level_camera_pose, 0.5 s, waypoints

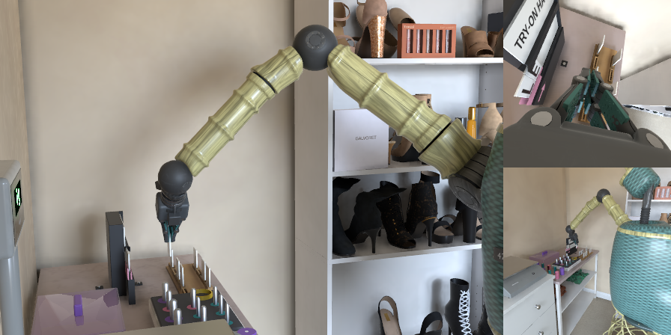R -235 425 1654, -18 76 62, 96 0 28, 3. Base. Camera 605, 0 15 99, 100 1 0
R441606664482576562596500528003 B500500500

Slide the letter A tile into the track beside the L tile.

R423606641482576562596501528000
